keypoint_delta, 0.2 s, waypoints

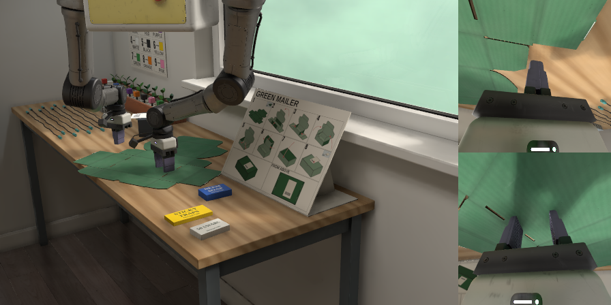R -237 627 1778, 0 100 0, -54 0 84, 50. L -430 598 1999, 0 100 0, -87 0 50, 0. Base. Camera 1421, -1 31 95, 100 3 0

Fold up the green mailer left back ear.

R501509500496500504500500496 L499499501
